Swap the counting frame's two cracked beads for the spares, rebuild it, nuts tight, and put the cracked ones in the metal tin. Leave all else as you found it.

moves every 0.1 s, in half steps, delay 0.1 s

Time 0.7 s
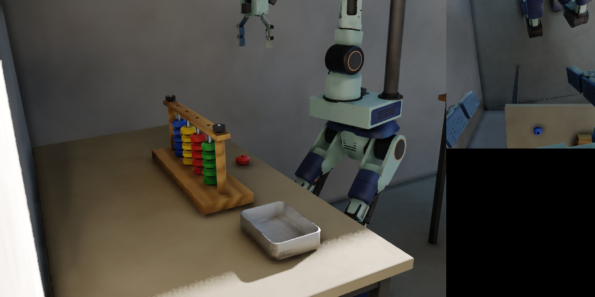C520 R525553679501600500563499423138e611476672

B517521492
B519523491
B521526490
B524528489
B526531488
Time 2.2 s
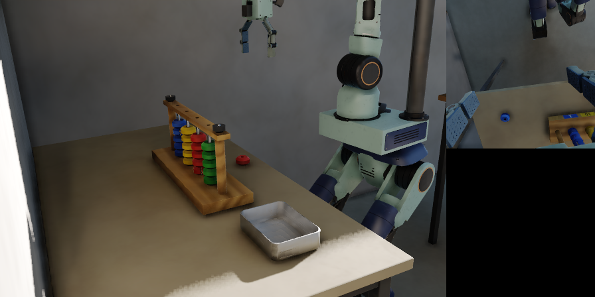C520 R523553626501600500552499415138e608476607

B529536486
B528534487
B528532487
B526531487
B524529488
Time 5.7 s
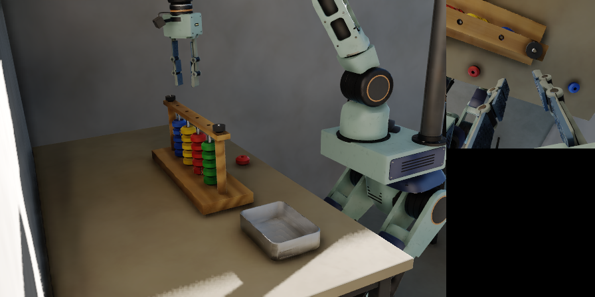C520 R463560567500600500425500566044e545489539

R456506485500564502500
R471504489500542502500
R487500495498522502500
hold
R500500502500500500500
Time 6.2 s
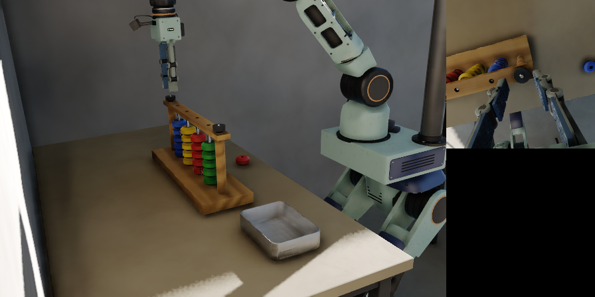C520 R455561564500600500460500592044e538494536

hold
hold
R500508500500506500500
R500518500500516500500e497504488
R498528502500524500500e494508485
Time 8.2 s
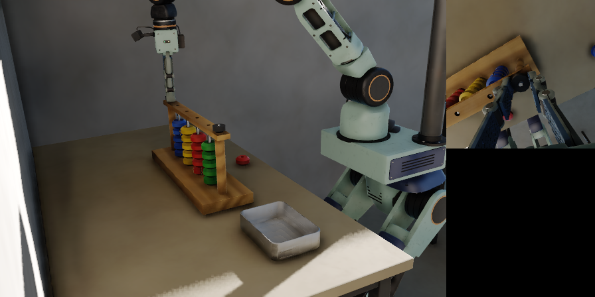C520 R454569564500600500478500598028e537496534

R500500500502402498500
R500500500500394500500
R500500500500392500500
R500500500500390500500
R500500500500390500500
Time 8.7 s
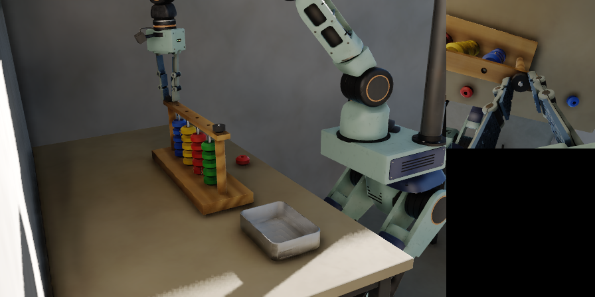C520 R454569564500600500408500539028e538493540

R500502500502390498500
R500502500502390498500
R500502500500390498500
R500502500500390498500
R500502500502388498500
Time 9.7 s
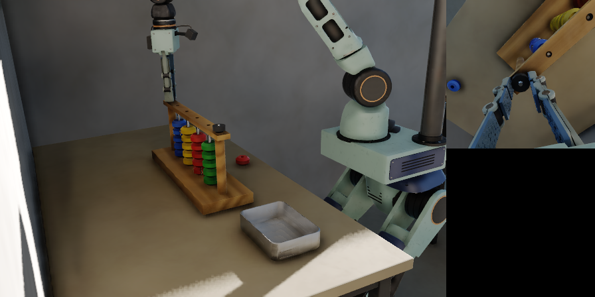C520 R454569564500600499512499401028e540491550

R500502500502390500500
R500502500502390500500
R500502500502390500500
R500502500502388500500
R500502500502390500500
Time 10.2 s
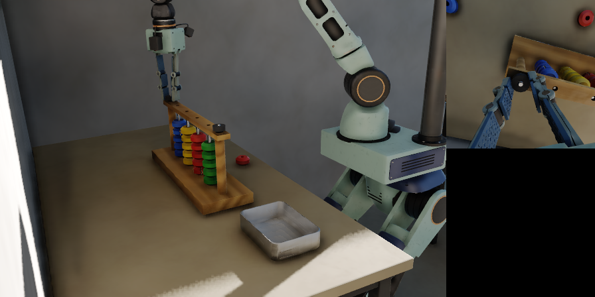C520 R454568564500600500592499460028e541491555

R500502500502390500500
R500502500500390500500
R500502500500396500500
R500502500500410500510
R500502500500444500500
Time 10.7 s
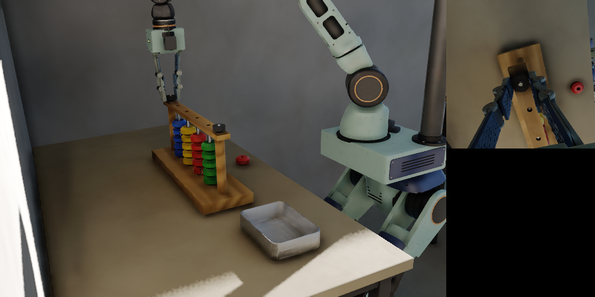C520 R454568564500600500583500556028e541491559

R500502500500480500500
hold
hold
hold
R500500500500540500500
R500500500500580500500
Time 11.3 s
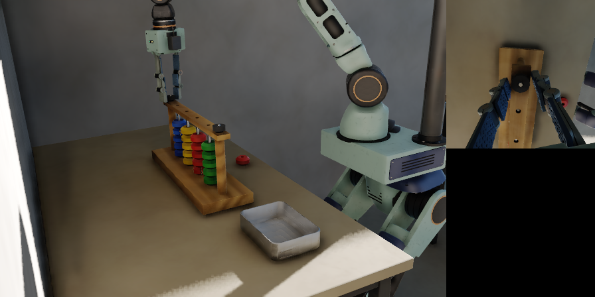C520 R454569564500600500575500566038e541491559

R500500500500600502500
R500500500500608502500
R500498500500610500500
R500500500498610500500
R500500500498610500500
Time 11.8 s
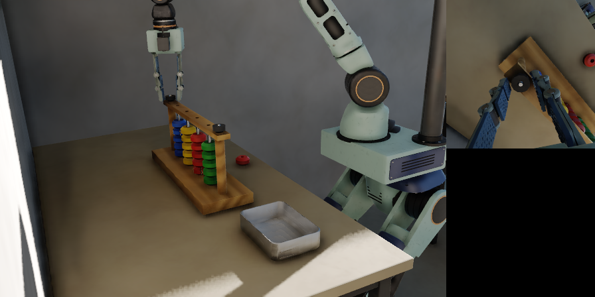C520 R454569564500600500599500485038e541491556

R500500500500610500500
R500500500500610500500
R500500500500610500500
R500500500500610500500
R500500498498610500500
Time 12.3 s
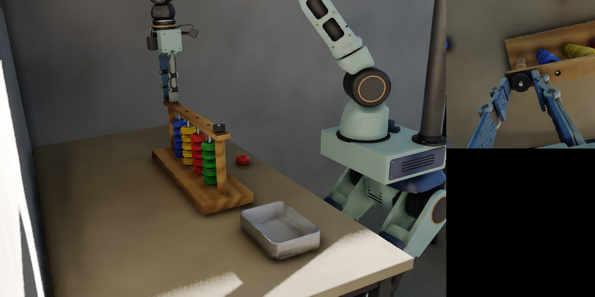C520 R454569564500600500537500407038e540491551

R500500500498610500500
R500500502500610500500
R498500500500610500500
R500500498500612502500
R500500500500610502500
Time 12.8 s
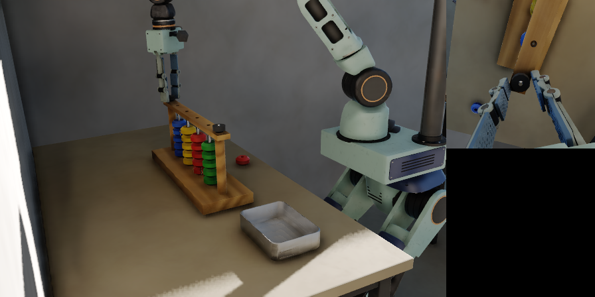C520 R454569564501600500438500422038e539492546

R500500500500608500500
R500500500498610500500
R500500500498610502500e495506474
R502500500500608500500
R500500498500610500500
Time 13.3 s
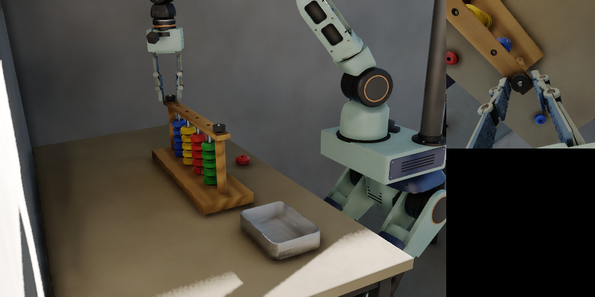C520 R454569564500600499403500524038e538494539

R500500500500610500500
R500500502500608500500
R500500500500604502500
R500500498500592502500
R500500500500556500500
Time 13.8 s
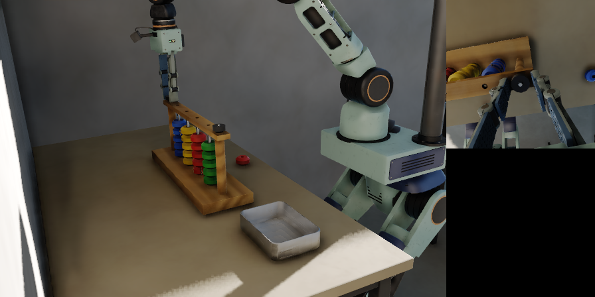C520 R454569564499600500468500595038e537496534

hold
R500500500500502500500
R502498500500500500482
R500500500
hold
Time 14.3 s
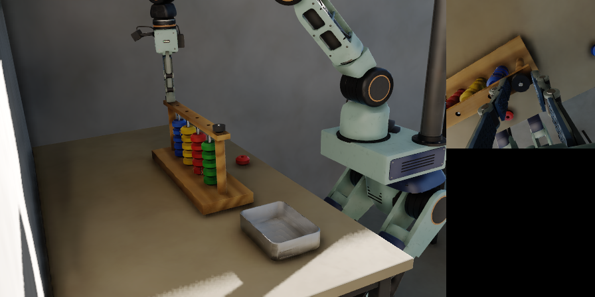C520 R454569564500600500484500599037e536496533

hold
hold
hold
R500500500500492500500
R500500500500460500500
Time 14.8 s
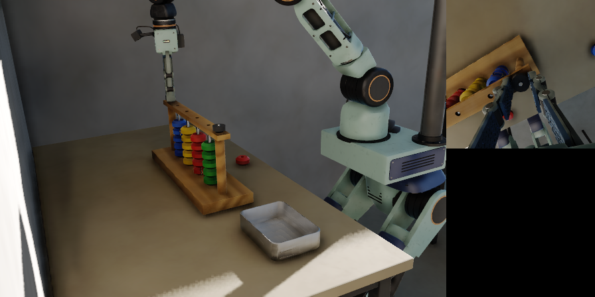C520 R454569564500600500483500599028e536496534

R500500500500424500500
R500500500500402500500
R500502500500394500500
R500502500500390498500
R500502500502390498500
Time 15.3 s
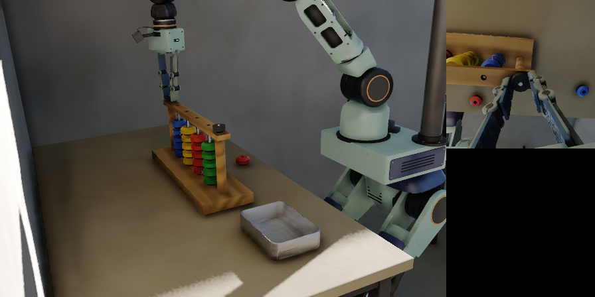C520 R454568564500600500418500557028e538494539

R500502500502390498500
R500502500500390498500
R500502500500390498500
R500502500500390498500
R500502500502390498500
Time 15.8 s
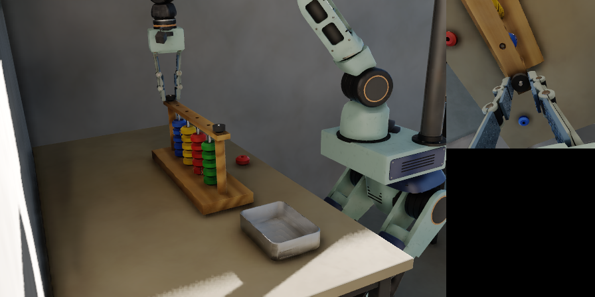C520 R454568564499600500409499458028e540492544

R500502500502388498500
R500502500502390498500
R500502500502390498500
R500502500502390498500
R500502500502392498500
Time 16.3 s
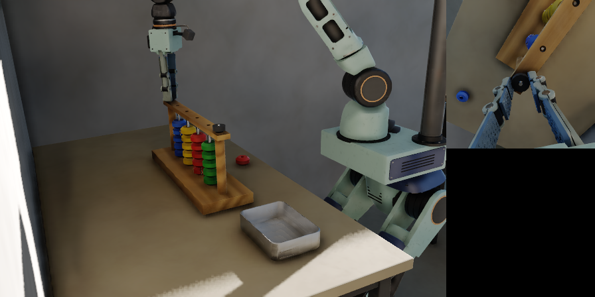C520 R454568564500600499492499400028e540492550

R500502500502390500500
R500502500502388500500
R500502500502390500500
R500502500502390500500
R500502500502390500500
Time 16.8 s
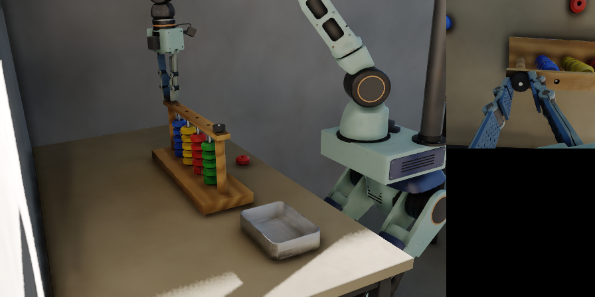C520 R454568564501600500575499434028e540491553

R500502500502390502500
R500502500500390500500
R500502500500390500500
R500502500500396500500
R500502500500410500510
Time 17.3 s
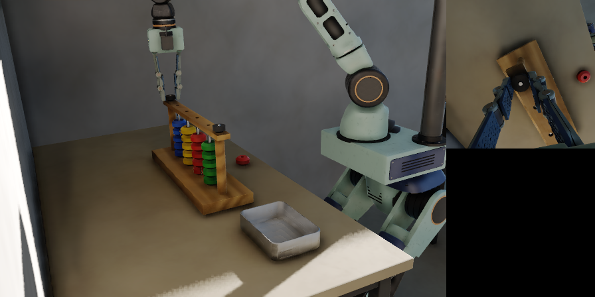C520 R454568564500600500591500541028e541491559

R500502500500446500500
R498502500500480500500
hold
hold
hold
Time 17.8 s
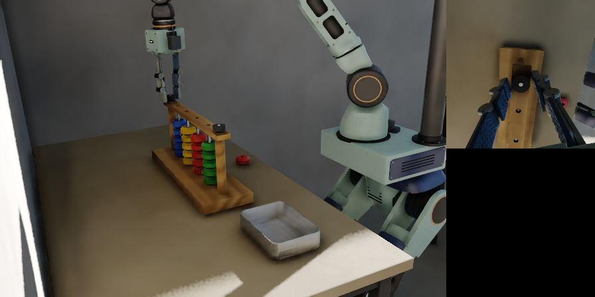C520 R454569564500600500572500569038e541492560

R500498500500542500500
R500500500500582500500
R500500500500600502500
R500500502500606500500
R502498500500610500500
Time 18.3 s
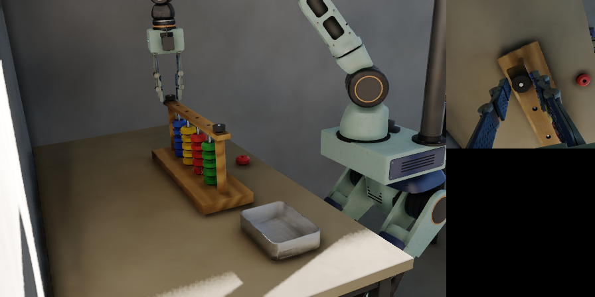C520 R454568564500600500600500506038e541491557

R500500500500610500500
R500500498500610500500
R500500500498610500500
R500500500500610502500
R500500500500610500500
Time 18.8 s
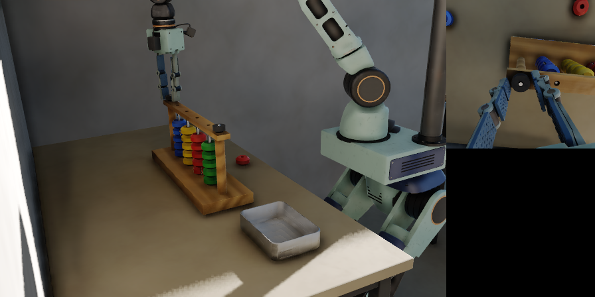C520 R454568564500600500563500423038e541491553

R500500500500610500500
R500500500500610500500
R500500500498610502500
R500500500498610502500
R500500500500610500500
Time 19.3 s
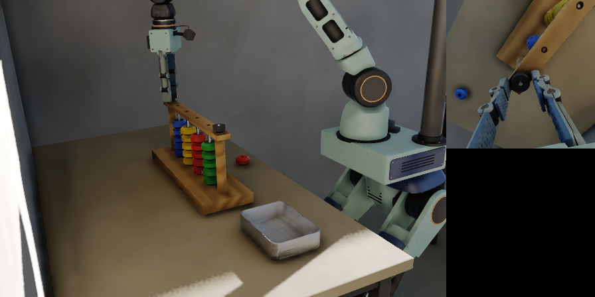C520 R454568564500600500456500410038e540492548

R500500498500610500500
R500500500500610500500
R500500500498610500500
R500500500498610500500e495506474
R500500500500610500500
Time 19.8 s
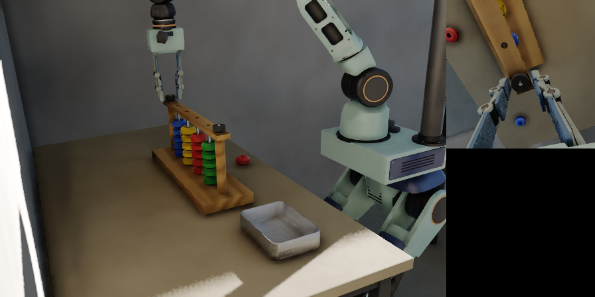C520 R454568564500600499402500482038e539493544

R500500500500610500500
R500500500500612502500
R500500500500610502500
R500500500500608500500
R500502500500604500500
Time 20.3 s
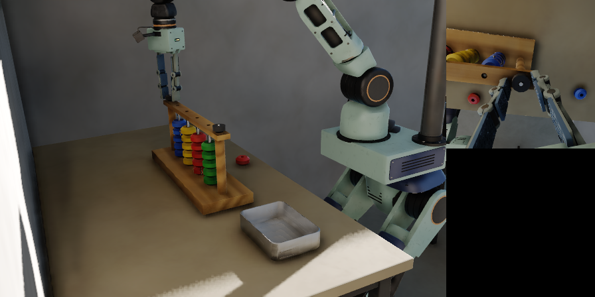C520 R454568564500600500435500576038e538494537

R500500500500590500500
R500498500500556500500
R500500500500520500500
hold
R500500500500498500482
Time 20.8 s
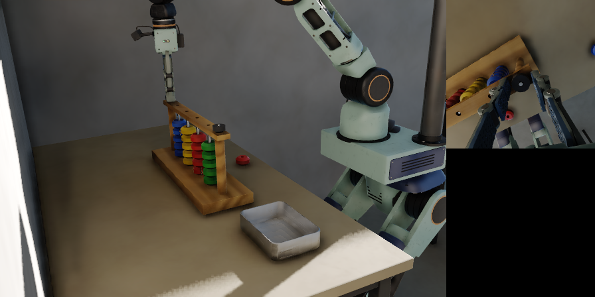C520 R454568564500600500485500599038e536496534

hold
hold
hold
hold
hold
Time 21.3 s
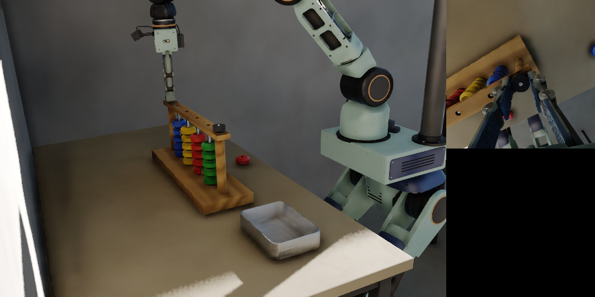C520 R454568564500600500484500599029e536496534

R500500500500494500500
R500500500500460500500
R500500500500424500500
R500500500500402500500
R500500500500392500500
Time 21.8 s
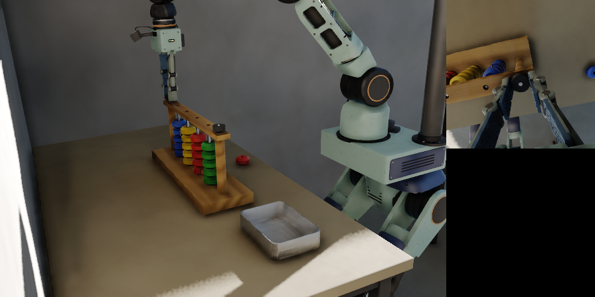C520 R454568564500600500439500579028e537495537

R500500500500390500500
R500500500500392500500
R500500500502390500500
R500500500502388500500
R500500500500390498500
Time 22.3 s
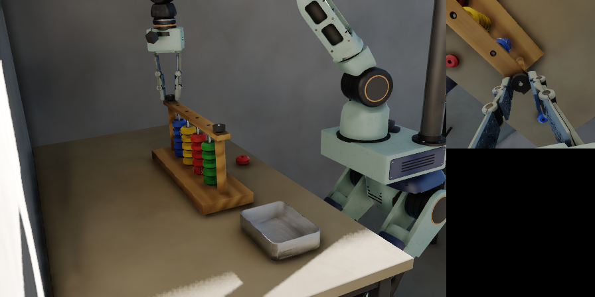C520 R454568564500600500401500487028e539493542

R500500500500390498500
R500500500502390498500
R498500500502390498500
R498500500502388498500
R498500500502390500500
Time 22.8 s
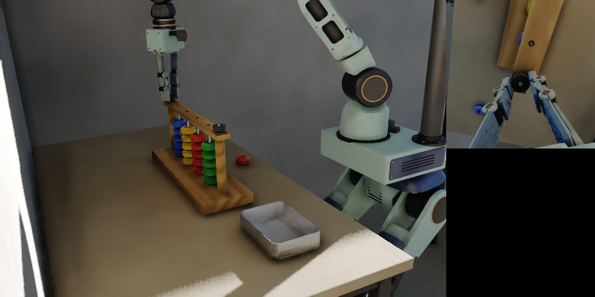C520 R454568564500600500451500413028e540492547

R500502500502390500500
R498502500502388500500
R498502500502390500500
R498502500502390500500
R498502500502390500500
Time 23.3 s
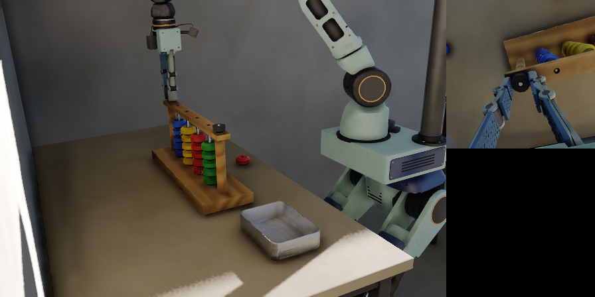C520 R454568564501600500560500420028e540491552

R500502500500390500500
R500502500500388500500
R500502500500390500500
R500502500500390500500
R500502500500390500500
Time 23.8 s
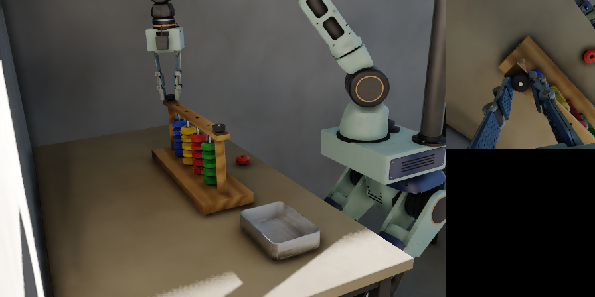C520 R454568564500600500599500511028e541491557

R500502500500396500500
R500502500500410500510
R500502500500446500509
R500502500500482500500
hold
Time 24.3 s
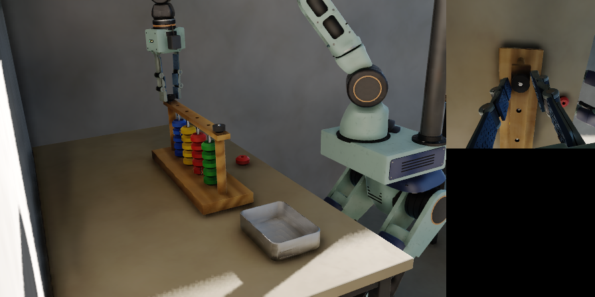C520 R454568564500600500573500568038e541491560

hold
R500500500500500500500
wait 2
R500500500500540500500
R500500500500580500500
R500498500500600500500
R500498500500606500500
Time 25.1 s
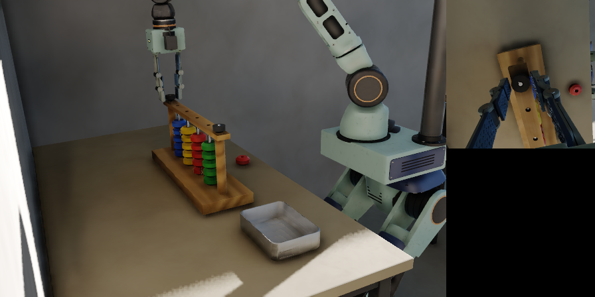C520 R454568564500600500596500527038e541491558

R500500500500610500500
R500500500500610500500
R500500500500610502500
R500500500500610502500
R500500500500610500500
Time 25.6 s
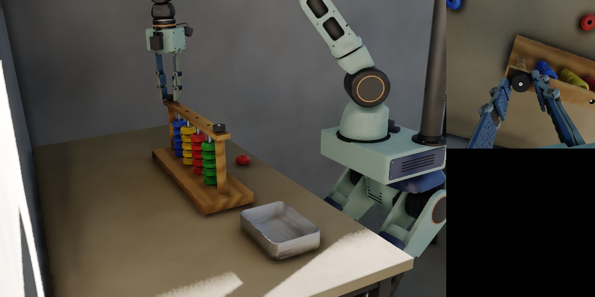C520 R454568564500600500578500438038e541491554

R500500500498610500500
R500500500498612500500
R500500500500610500500
R498500500500608500500
R500500500500610500500
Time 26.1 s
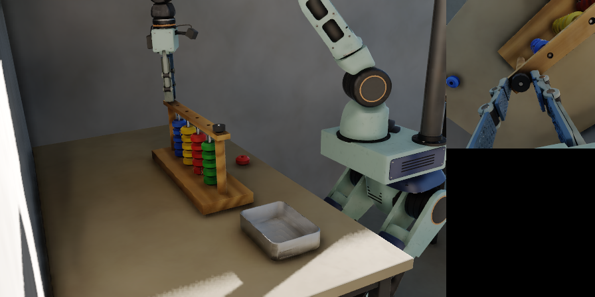C520 R454568564500600500476500403038e540492548

R500500500498612500500
R500502498500610500500
R500500500500610500500
R500500498500610502500
R500500500500610502500e497504474
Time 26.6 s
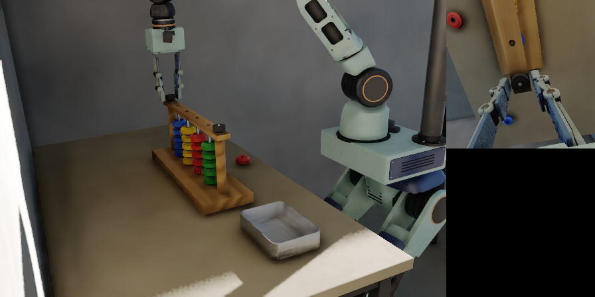C520 R454568564500600500404500473038e539493544

R500500500498610500500
R500500500498608500500
R500500502500610500500
R500500500500610502500
R500500500500610502500
